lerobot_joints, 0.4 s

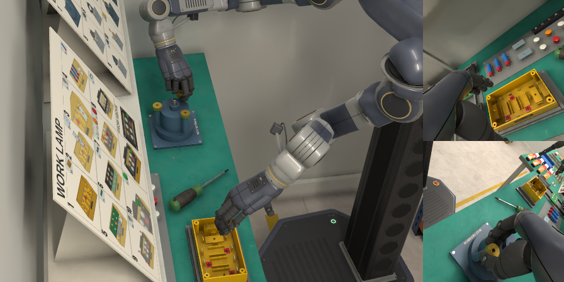R joints 57 60 -73 74 93 -98 -89, 446 -258 882, -1 -1 -100, -26 97 -1, 14, tips 24 37 123, 25 64 126, 7 67 127, -10 41 64, -22 40 58. L joints -49 39 76 125 -18 -100 -44, 424 248 939, 0 0 -100, -100 0 0, 96, tips 15 12 123, 21 -106 124, 4 -106 125, -13 -107 122, -28 -104 102. Torso joints 581. Base. Camera 793 1168 2146, -21 -68 -70, -96 27 3
{"right_j1.pos": 56.9, "right_j2.pos": 59.7, "right_j3.pos": -72.6, "right_j4.pos": 74.4, "right_j5.pos": 93.0, "right_j6.pos": -98.2, "right_j7.pos": -88.9, "right_grip.pos": 15, "right_thumb_x.pos": 24.1, "right_thumb_y.pos": 36.6, "right_thumb_z.pos": 123.2, "right_index_x.pos": 24.7, "right_index_y.pos": 64.3, "right_index_z.pos": 125.8, "right_middle_x.pos": 6.9, "right_middle_y.pos": 67.5, "right_middle_z.pos": 127.2, "right_ring_x.pos": -10.1, "right_ring_y.pos": 40.6, "right_ring_z.pos": 64.0, "right_little_x.pos": -21.7, "right_little_y.pos": 39.6, "right_little_z.pos": 57.9, "left_j1.pos": -49.0, "left_j2.pos": 39.5, "left_j3.pos": 76.3, "left_j4.pos": 124.6, "left_j5.pos": -17.9, "left_j6.pos": -99.8, "left_j7.pos": -43.8, "left_grip.pos": 100, "left_thumb_x.pos": 15.1, "left_thumb_y.pos": 12.0, "left_thumb_z.pos": 123.1, "left_index_x.pos": 21.1, "left_index_y.pos": -105.7, "left_index_z.pos": 124.2, "left_middle_x.pos": 4.0, "left_middle_y.pos": -106.2, "left_middle_z.pos": 125.3, "left_ring_x.pos": -12.5, "left_ring_y.pos": -106.9, "left_ring_z.pos": 121.6, "left_little_x.pos": -28.1, "left_little_y.pos": -104.4, "left_little_z.pos": 102.2, "t1.pos": 580.8, "forward.pos": 0.0, "left.pos": 0.0, "turn_left.pos": 0.0}

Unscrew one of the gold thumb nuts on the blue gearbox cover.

{"right_j1.pos": 73.6, "right_j2.pos": 48.0, "right_j3.pos": -74.8, "right_j4.pos": 95.6, "right_j5.pos": 73.8, "right_j6.pos": -78.9, "right_j7.pos": -44.8, "right_grip.pos": 33, "right_thumb_x.pos": 14.4, "right_thumb_y.pos": 24.0, "right_thumb_z.pos": 124.6, "right_index_x.pos": 23.1, "right_index_y.pos": 70.7, "right_index_z.pos": 125.1, "right_middle_x.pos": 5.7, "right_middle_y.pos": 70.1, "right_middle_z.pos": 124.5, "right_ring_x.pos": -10.1, "right_ring_y.pos": 40.7, "right_ring_z.pos": 65.4, "right_little_x.pos": -21.3, "right_little_y.pos": 39.3, "right_little_z.pos": 59.3, "left_j1.pos": -49.0, "left_j2.pos": 39.4, "left_j3.pos": 76.4, "left_j4.pos": 124.4, "left_j5.pos": -17.9, "left_j6.pos": -99.6, "left_j7.pos": -43.8, "left_grip.pos": 100, "left_thumb_x.pos": 15.1, "left_thumb_y.pos": 12.0, "left_thumb_z.pos": 123.1, "left_index_x.pos": 21.1, "left_index_y.pos": -105.7, "left_index_z.pos": 124.2, "left_middle_x.pos": 4.0, "left_middle_y.pos": -106.2, "left_middle_z.pos": 125.3, "left_ring_x.pos": -12.5, "left_ring_y.pos": -106.9, "left_ring_z.pos": 121.6, "left_little_x.pos": -28.1, "left_little_y.pos": -104.4, "left_little_z.pos": 102.2, "t1.pos": 581.3, "forward.pos": 0.2, "left.pos": 0.0, "turn_left.pos": 0.0}
